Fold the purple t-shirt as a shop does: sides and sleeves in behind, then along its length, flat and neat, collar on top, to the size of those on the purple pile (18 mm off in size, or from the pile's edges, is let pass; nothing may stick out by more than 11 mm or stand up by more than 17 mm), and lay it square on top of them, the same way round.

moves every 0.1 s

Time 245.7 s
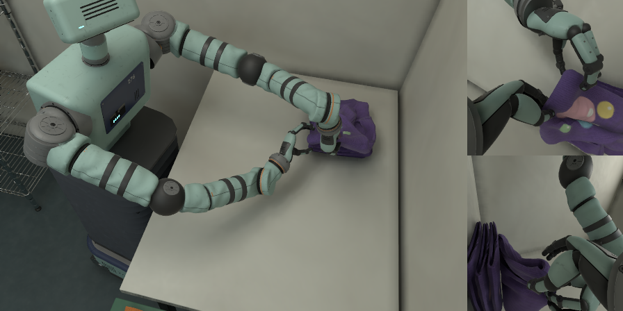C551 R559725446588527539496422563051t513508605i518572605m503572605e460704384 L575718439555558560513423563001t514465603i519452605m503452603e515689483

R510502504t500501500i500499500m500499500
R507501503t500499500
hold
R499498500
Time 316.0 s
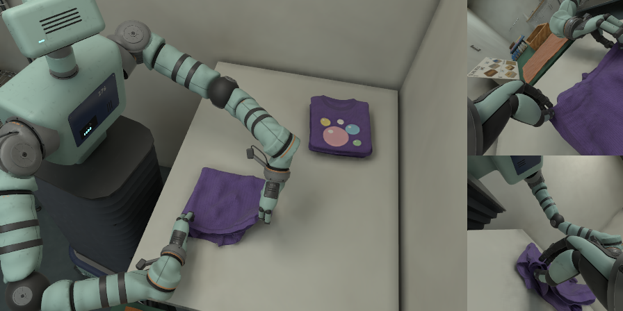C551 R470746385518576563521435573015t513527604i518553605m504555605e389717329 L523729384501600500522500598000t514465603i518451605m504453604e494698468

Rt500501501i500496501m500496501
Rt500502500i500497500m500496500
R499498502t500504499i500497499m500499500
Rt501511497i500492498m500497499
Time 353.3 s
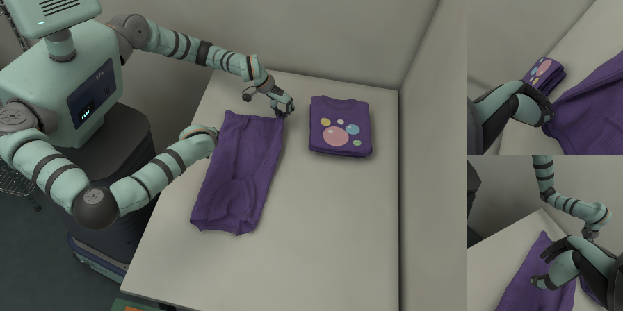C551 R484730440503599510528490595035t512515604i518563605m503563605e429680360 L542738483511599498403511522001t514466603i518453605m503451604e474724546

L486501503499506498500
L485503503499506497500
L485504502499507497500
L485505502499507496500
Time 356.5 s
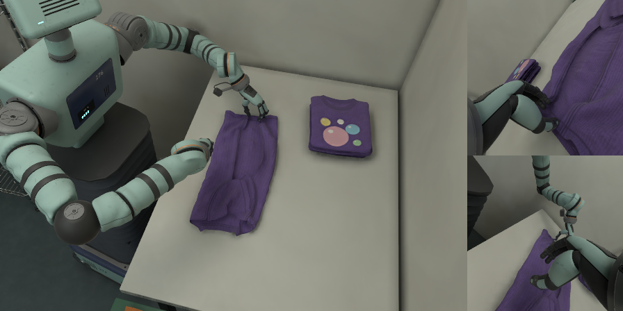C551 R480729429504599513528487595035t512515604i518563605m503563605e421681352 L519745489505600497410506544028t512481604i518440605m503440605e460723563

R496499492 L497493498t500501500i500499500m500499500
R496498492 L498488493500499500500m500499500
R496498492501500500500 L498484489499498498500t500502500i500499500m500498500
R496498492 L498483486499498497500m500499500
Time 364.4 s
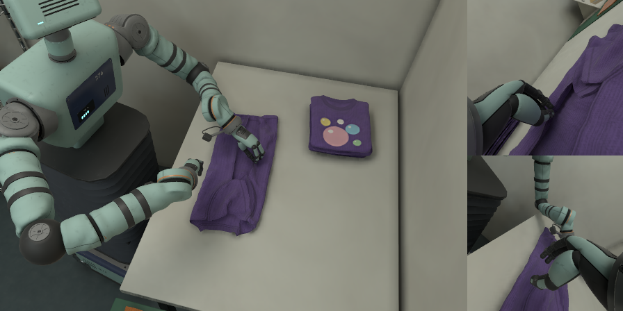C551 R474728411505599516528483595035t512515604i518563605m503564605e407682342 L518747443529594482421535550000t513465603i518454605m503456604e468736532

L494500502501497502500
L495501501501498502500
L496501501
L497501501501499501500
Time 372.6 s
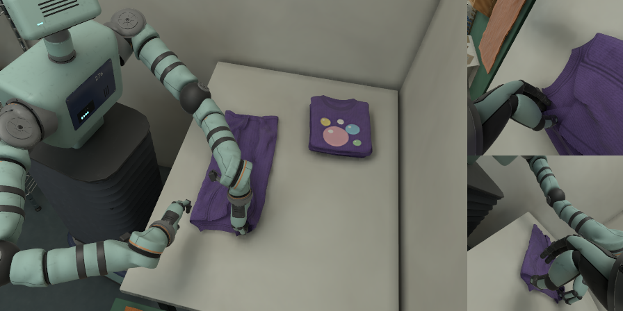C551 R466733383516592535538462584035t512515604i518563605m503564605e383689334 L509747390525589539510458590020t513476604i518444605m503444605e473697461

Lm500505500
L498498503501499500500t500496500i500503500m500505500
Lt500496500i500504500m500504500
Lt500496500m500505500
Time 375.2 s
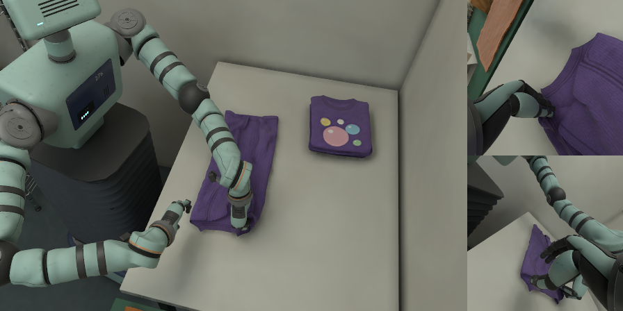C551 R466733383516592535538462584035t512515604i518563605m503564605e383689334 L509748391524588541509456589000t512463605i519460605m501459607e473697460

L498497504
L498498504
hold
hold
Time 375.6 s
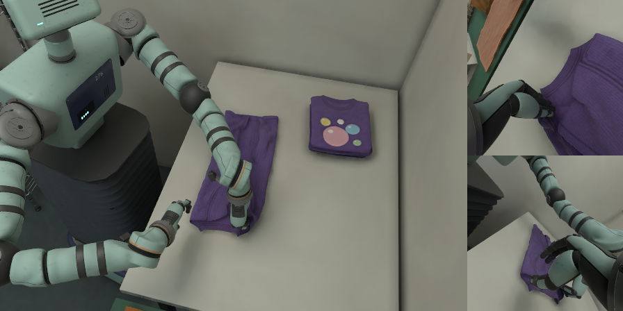C551 R466733383516592535538462584035t512515604i518563605m503564605e383689334 L508747391525588541509456589000t512463605i519460605m501459607e473697461

L499498502498502500500t502484494i497508496m502506496
L498497502495504501500t501490497i498505498m502504497
L498497502494505501500t501501499i499498500m502497498
L499497502494506501500t500500499i500499500m502500498
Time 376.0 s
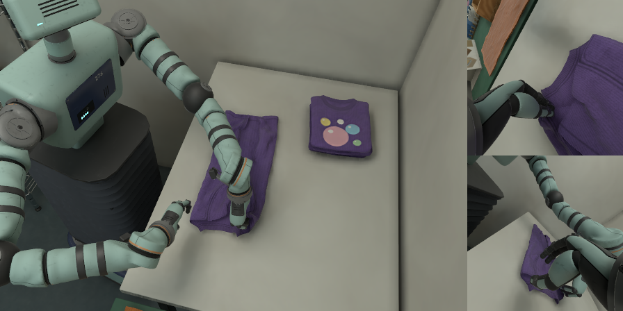C551 R466733383516592535538462584035t512515604i518563605m503564605e383689334 L508747391526590534514461591000t513463605i518457606m502458607e475700464

L499497503493506501500t499507499i499496499m501494498
L498497503493506501500t499503499i499499500m501497499
L498497503493507501500t499508499i500494500m501492500
L498497503493508502500t500503500i500497500m500497501
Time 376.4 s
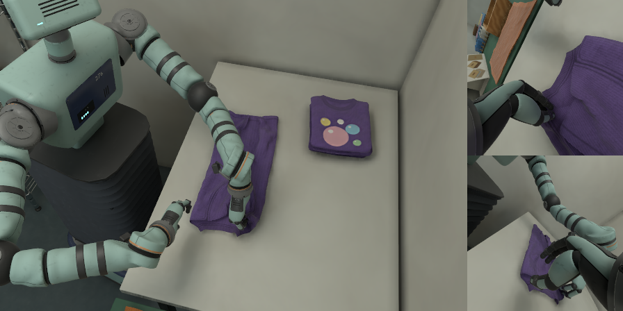C551 R466733383516592535538462584035t512515604i518563605m503564605e383689334 L508747391527594522523471593002t512468604i518454606m504453605e478705470

L497497503494508502500t500507500i500492499m500493500
L496497504495508502500t500503500i500496500m500498500
L495497504496508502500t500507500i500492500m500493500
L495497505496508501500t500503500i500497500m500497500
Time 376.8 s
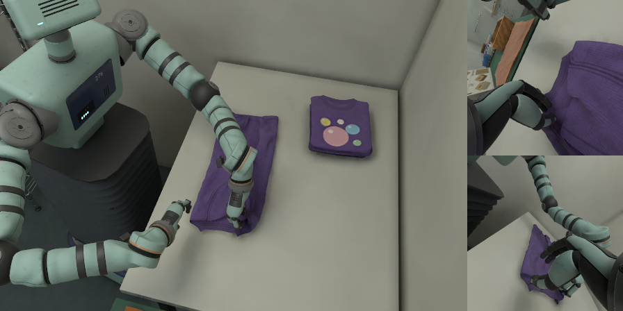C551 R466733383516592535538462584035t512515604i518563605m503564605e383689334 L506746391527596512536479591015t512474604i518447605m504447605e479708474

L495497505496507501500t500507500i500493500m500493500
L495497504497506501500t501509500i500491500m500491500
hold
L498498502500501501500t500505500
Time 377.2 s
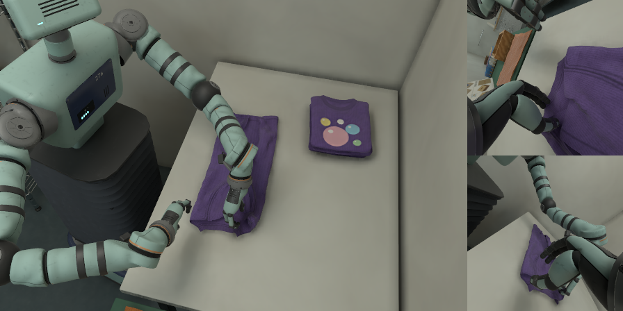C551 R466733383516592535538462584035t512515604i518563605m503564605e383689334 L505746392526596505543483589033t513483604i518438605m504438605e480710477

hold
hold
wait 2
L500498501
hold
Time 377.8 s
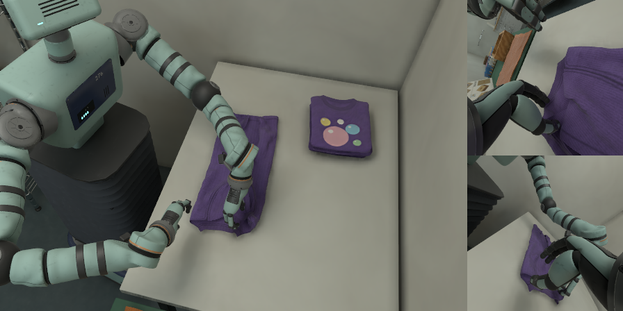C551 R466733383516592535538462584035t512515604i518563605m503564605e383689334 L505746392526597506544483588036t513485604i518436605m504436605e480710476

hold
L499499501
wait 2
L500499502t500497500i500501500m500501500
L501500502499499501500t501493500i500504500m500502500
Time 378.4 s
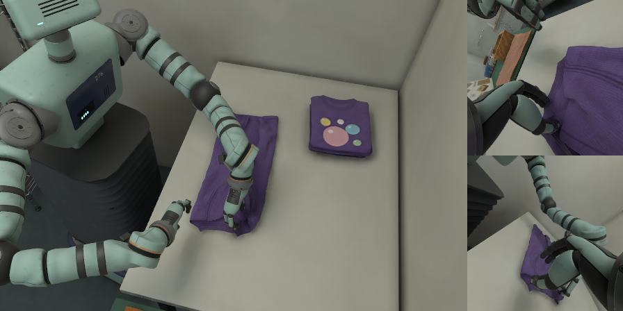C551 R466733383516592535538462584035t512515604i518563605m503564605e383689334 L505746392525597505544484589035t513484604i518437605m504436605e480710476

L502502501499498502500t500498500i500501500m500501500
L502502501499498503500t500495500i500504500m500502500
L502502501498498503500t500502500i500501500
L502503501498498503500t500501500i500501500m500502500
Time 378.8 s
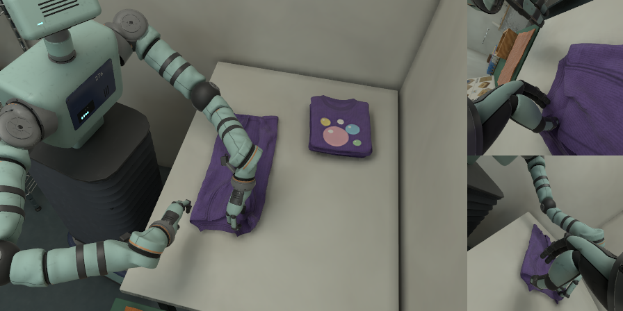C551 R466733383516592535538462584035t512515604i518563605m503564605e383689334 L506748392521598504541487590029t513481604i518440605m504438605e480710476

L502503502499498502500
L502502502499498502500t500499500i500501500m500502500
L502501501499498502500t500497500i500502500m500501500
L501501501499499502500t500491498i500505499m500502499
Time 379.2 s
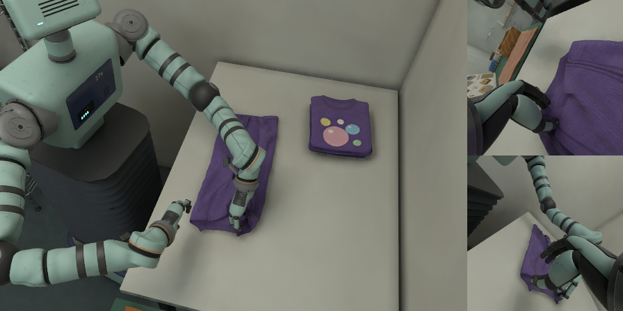C551 R466733383516592535538462584035t512515604i518563605m503564605e383689334 L507749392518598503539490591026t513480604i518441605m504440605e479710476

L500500502500500501500t501486497i500509498m500504499
L500499503501500500500m500504499
L500499503501500499500t501492498i500506499m500504499
L500499504501500499500i500504500m500503500
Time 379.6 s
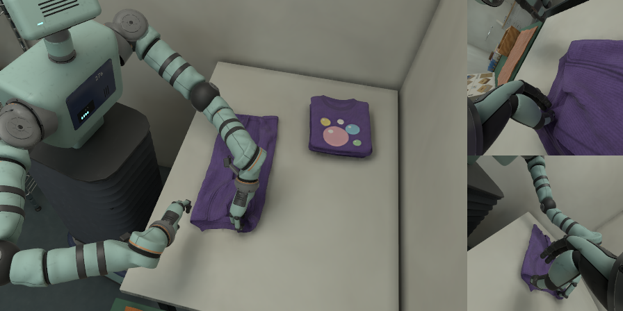C551 R466733383516592535538462584035t512515604i518563605m503564605e383689334 L508750392518598504539489591008t514468602i518449603m504444604e479710476

L500498504501500499500t500497500i500503500m500503500
L500498503501500499500t500497500i500503500m500503500
L500498503502499499500t500497499i500503499m500503499
Lt500496499i500503499m500503500
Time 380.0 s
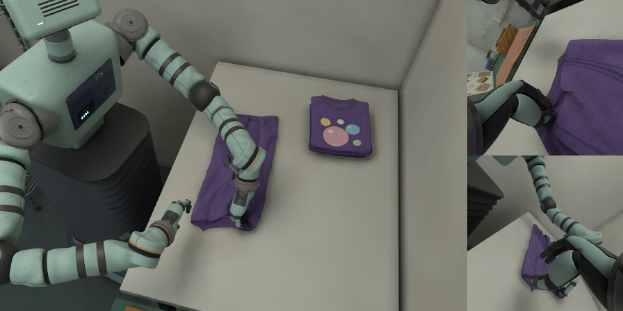C551 R466733383516592535538462584035t512515604i518563605m503564605e383689334 L508750393519598507539486591002t514465601i518452604m504448604e480710476

L500498503501500500500i500503499m500503500
hold
L500498503501500499500t500497500i500503500m500502500
L500498503
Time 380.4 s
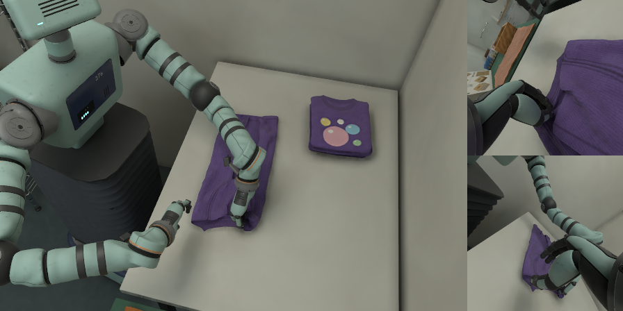C551 R466733383516592535538462584035t512515604i518563605m503564605e383689334 L508750394520598509538484591000t514462601i518454603m504451604e480709476

L500498504501500500500t500497499i499503499m500502500
L499498504501500500500t500496499i499504499m500503500
L500498503501500499500
L500498503501500499500i500504499
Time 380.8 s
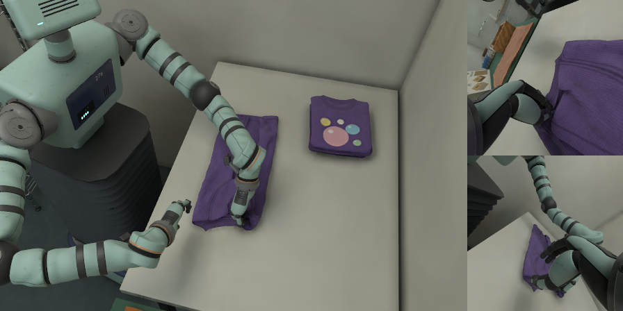C551 R466733383516592535538462584035t512515604i518563605m503564605e383689334 L509750395520597510538483591000t513461601i517455604m504453604e480709476

Lt501496498i500505498m500502499
Lt501495498i500505498
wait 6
L498496501
L496494501
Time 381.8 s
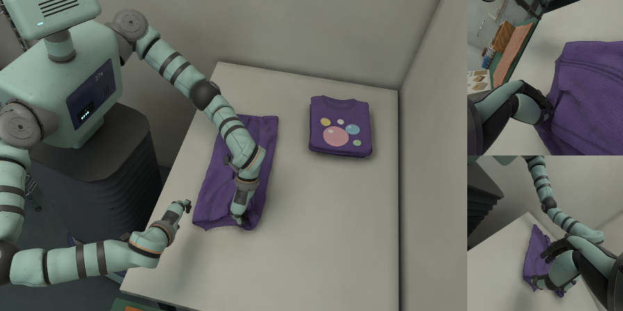C551 R466733383516592535538462584035t512515604i518563605m503564605e383689334 L508749395520597511538482591000t513461601i518455604m504454604e480709476

L495494501
L495494502
L494496502
L493498501
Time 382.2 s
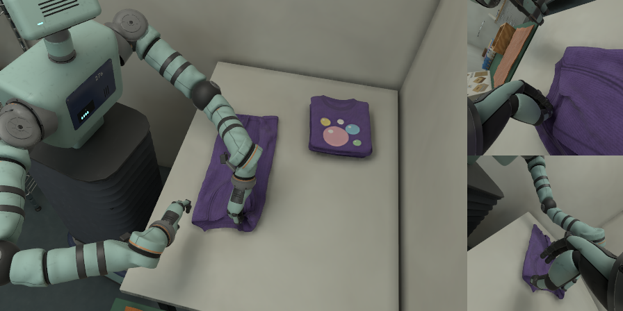C551 R466733383516592535538462584035t512515604i518563605m503564605e383689334 L506748394520597511538482591000t513461601i518455604m504454604e480709477

L493498501
L493499502
L494500503
L494500502
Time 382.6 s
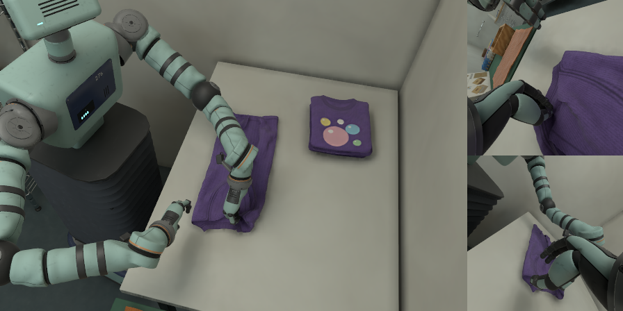C551 R466733383516592535538462584035t512515604i518563605m503564605e383689334 L504748395521597510538482591000t513461601i518455604m504454604e480711477

hold
hold
hold
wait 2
L499499501501499500500t501496499
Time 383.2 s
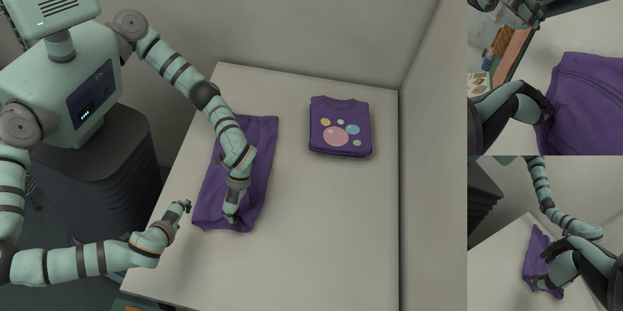C551 R466733383516592535538462584035t512515604i518563605m503564605e383689334 L503748395520597511538482591000t513461601i518455604m504454603e480711478

L498500499503498499500t501501501i500501500m500499501
L498500498503497499500t500507502i500497501m500497501
L498500498503496499500t500510502i500495501m500496501
L498499498503496499500t500508502m500496501
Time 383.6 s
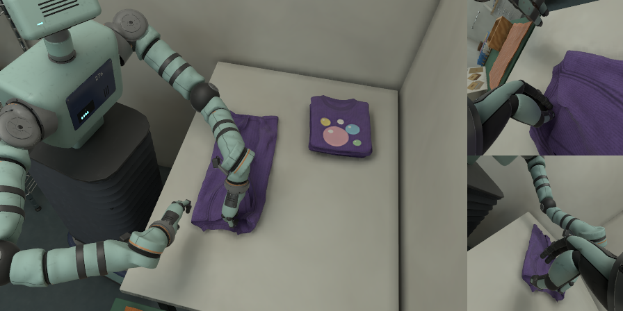C551 R466733383516592535538462584035t512515604i518563605m503564605e383689334 L502749393521596517533477591005t513469604i518451605m504451604e479710475

L498499498503497499500t500506501i500497501m500497501
L498499499502497499500
L499499499502497500500t500504500i500497500m500497500
L498498498499498501500i500497500m500497500
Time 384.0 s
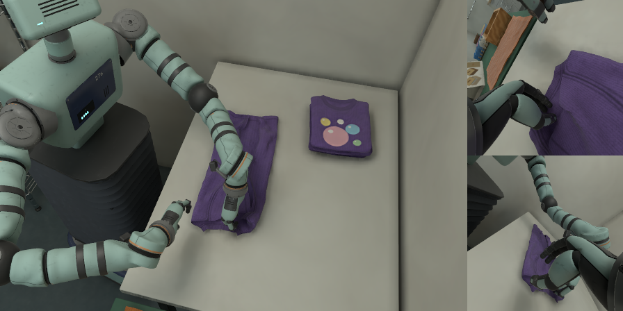C551 R466733383516592535538462584035t512515604i518563605m503564605e383689334 L502749392521596521529474592011t513473604i518449606m504448605e478708472

L498498498497500501500
L499498499496500501500t500504500i500496500m500496500
L499498499495500501500t500503500i500497500m500497500
L498498500495500501500t500506500i500495500m500495500
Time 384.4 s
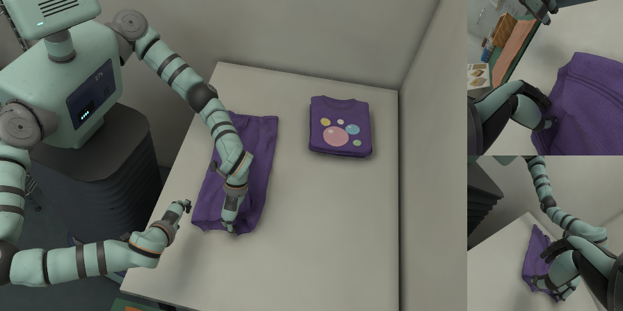C551 R466733383516592535538462584035t512515604i518563605m503564605e383689334 L502749391519597515529480594020t512477604i518444605m504444605e478709473

L498498501496500501500t500503500i500498500m500498500
L499495501t500504500i500496500m500496500
L499491500i500498500m500498500
L499488500t500503500i500497500m500497500
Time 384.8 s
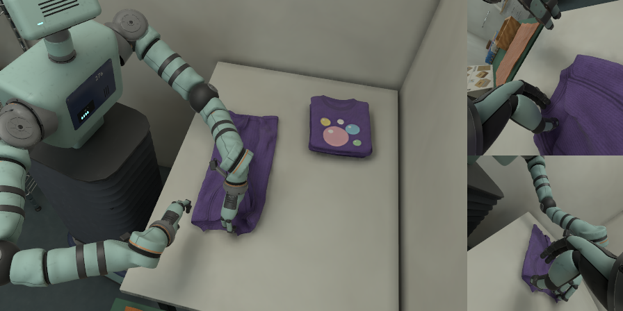C551 R466733383516592535538462584035t512515604i518563605m503564605e383689334 L501747390518598512530483594028t512481604i518440605m504440605e478710474

L499486501i500498500m500498500
L500486502500499501500t501502500i500498500m500498500
L501487503499499502500i500498500m500498500
L502488506498500504500
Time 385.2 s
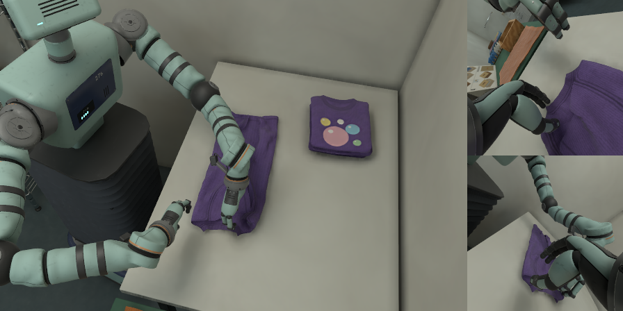C551 R466733383516592535538462584035t512515604i518563605m503564605e383689334 L501742390517598512529484594032t513483604i518438606m504438605e479708474

L504489509498499505500t500501500
L505490512498499505500
L506490515498499505500t500501500i500499500
L507490517498499505500
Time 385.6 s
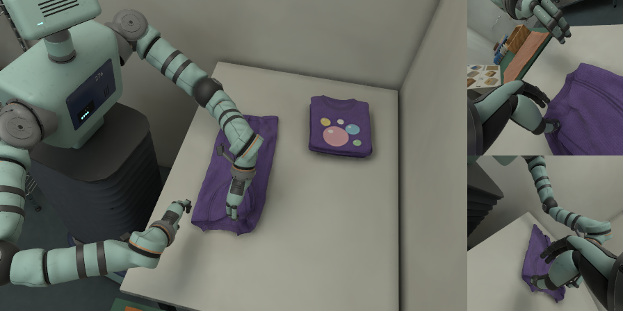C551 R466733383516592535538462584035t512515604i518563605m503564605e383689334 L504738395508599508529490595034t513484604i518437606m504437605e482708478

L508490518498499505500t500501500m500499500
L508491518498500505500
L508492517498500504500
L505494511
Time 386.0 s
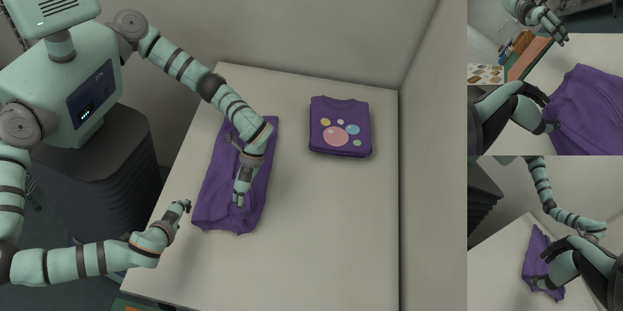C551 R466733383516592535538462584035t512515604i518563605m503564605e383689334 L507735402502600505529494596035t513484604i518436606m504436605e485709484

hold
hold
hold
L502500498499500501500m500501500
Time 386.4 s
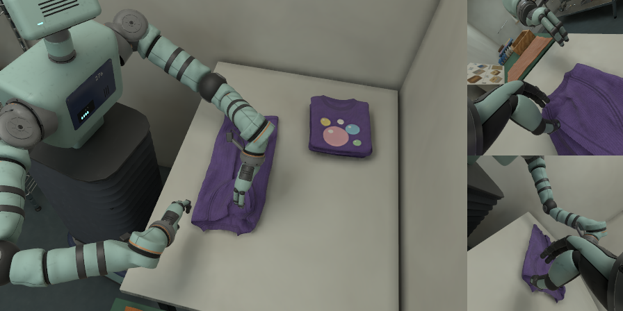C551 R466733383516592535538462584035t512515604i518563605m503564605e383689334 L508735402502600505529494596035t513484604i518436606m504436605e485708485

L505502494499501501500i500501500m500501500
L506503491t500496500i500504500m500502500
L507504490499502500500t500498500i500502500m500502500
L508505490498502500500t500496500i500503500
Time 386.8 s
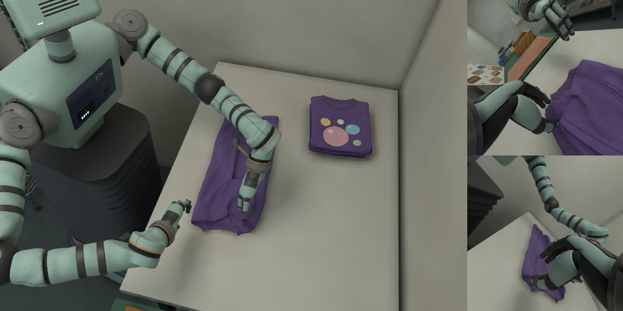C551 R466733383516592535538462584035t512515604i518563605m503564605e383689334 L511737397500600504531496595031t513482604i518439606m504438605e484706479

L508506490498502500500t500499500i500501500m500502500
L507507492498503500500t500497500i500503500
L506507493497503500500t500499500i500501500
L504508496498502500500m500501500
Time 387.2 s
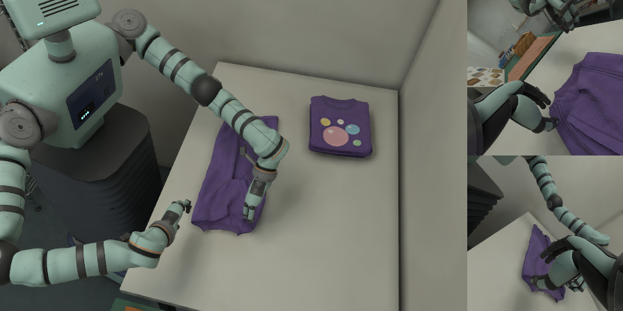C551 R466733383516592535538462584035t512515604i518563605m503564605e383689334 L514741393500600501535499594027t513480604i518441606m504440605e482701472

L502509499499501500500t500501500i500499500
L501508501
L500508502
L499508502
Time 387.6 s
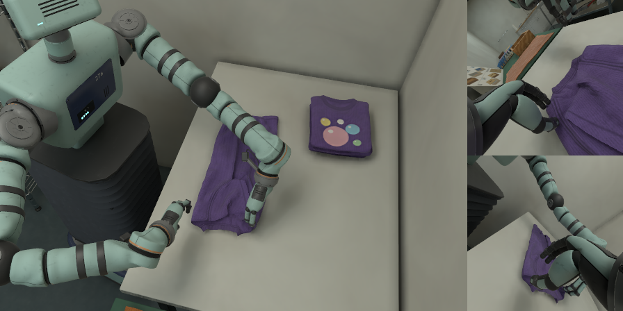C551 R466733383516592535538462584035t512515604i518563605m503564605e383689334 L515745393500600500536500593028t513481604i518440606m504440605e480699470

L499508502
L499506502
L499504502
hold
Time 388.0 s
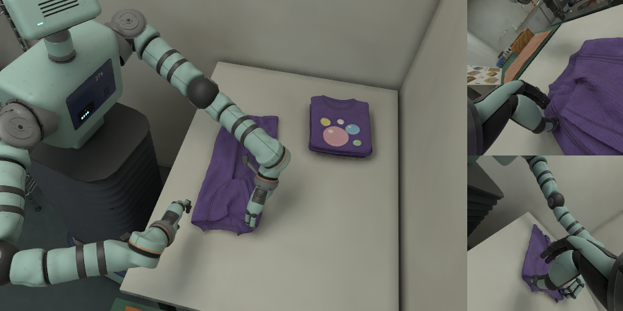C551 R466733383516592535538462584035t512515604i518563605m503564605e383689334 L516749392500600500536500593028t513481604i518440606m504440605e479698468

L498499503
hold
hold
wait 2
L497498503
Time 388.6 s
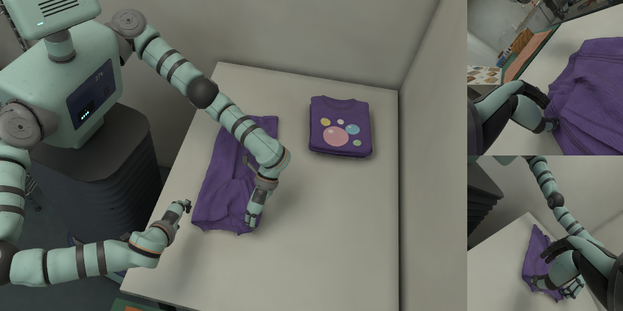C551 R466733383516592535538462584035t512515604i518563605m503564605e383689334 L516749392500600500536500593028t513481604i518440606m504440605e479699468

hold
hold
L498498503
hold
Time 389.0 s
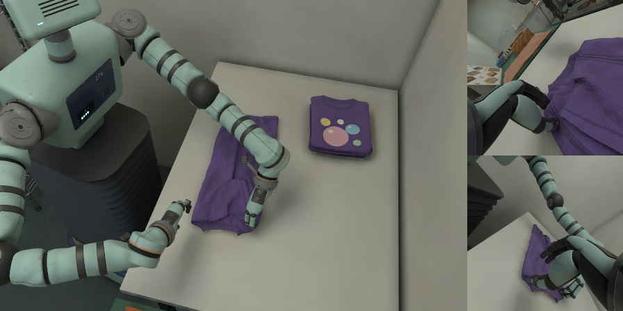C551 R466733383516592535538462584035t512515604i518563605m503564605e383689334 L515749393500600500536500593028t513481604i518440606m504440605e479700469

hold
L498500503
L498503503
L498504502
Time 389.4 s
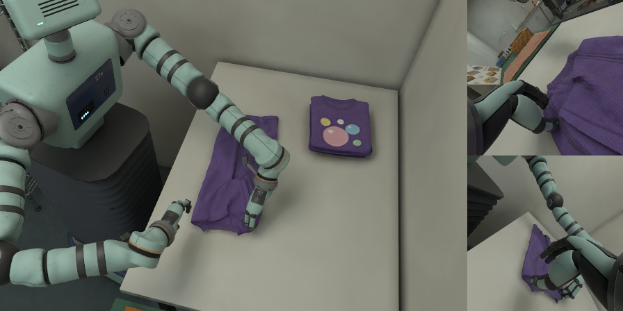C551 R466733383516592535538462584035t512515604i518563605m503564605e383689334 L515750393500600500536500593028t513481604i518440605m504441605e479700469

L498504502
hold
hold
Lm500499501
L499502503t500499501m500498501
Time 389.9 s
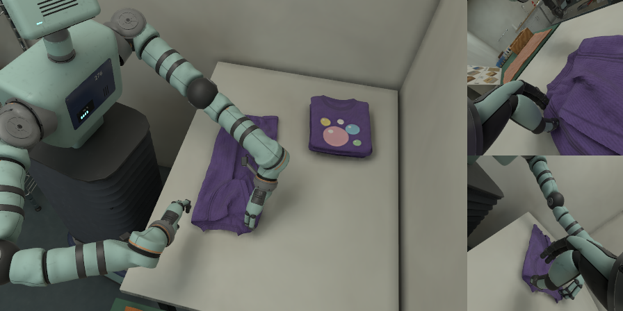C551 R466733383516592535538462584035t512515604i518563605m503564605e383689334 L515750393500600500536500593028t513481605i518441605m504441605e479699467

R500498501
hold
Lt500499500i500499500
L498502503
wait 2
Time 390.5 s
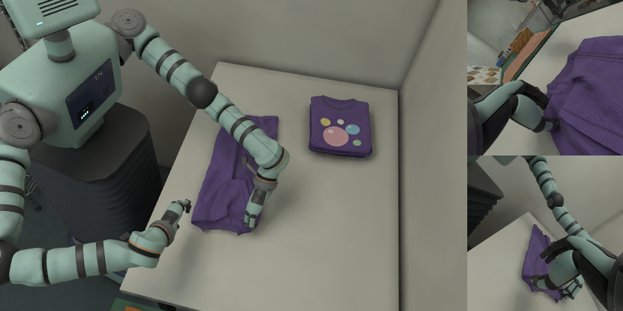C551 R466733383516592535538462584035t512515604i518563605m503564605e383689334 L515750393500600500536500593028t513481605i518441605m504441605e479699468

Lm500498501
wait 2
L499494503t500500499i501499500m499497501
L498490503i501498500
L498486504i500499500m500498500
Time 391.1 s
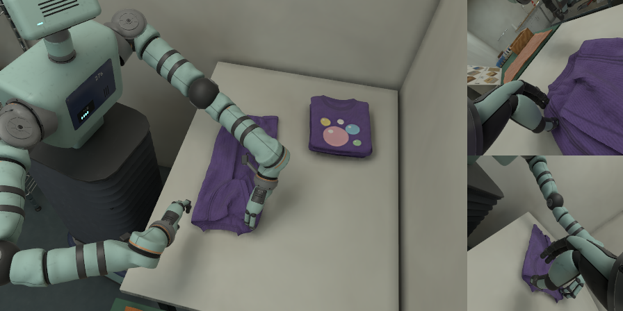C551 R467733383516592535538462584035t512515604i518563605m503564605e383689334 L515749393500600501536500593029t513481604i518440605m503438606e479700469

L499483505499500500500t500502500m500500499
L499483506499499500500
L499485507i500499500
L500487510500498500500
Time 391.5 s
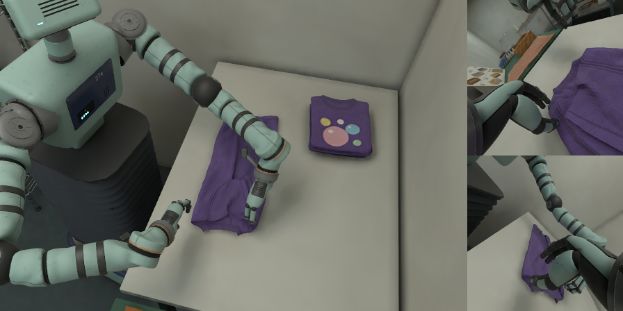C551 R466732383516592535538462584035t512515604i518563605m503564605e383689334 L515743394500600500535500594030t513482604i518439605m503439605e481702473

L501488512t500501500m501499500
L501488516500498500500
L501489519t500502500i500499500m500499500
L501491520500498501500
